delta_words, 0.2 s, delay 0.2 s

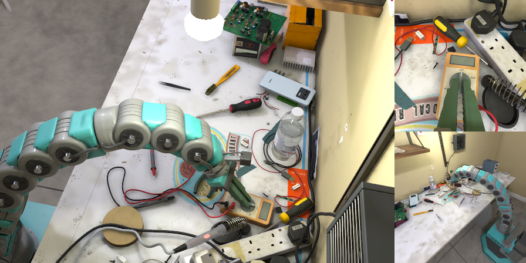R 152 884 451, 55 81 -18, -31 1 -95, 7. Camera 1690, 3 80 60, 100 -4 0

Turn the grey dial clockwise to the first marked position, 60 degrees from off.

R right 5 down 4 tipaway 2 cw 20 open 5
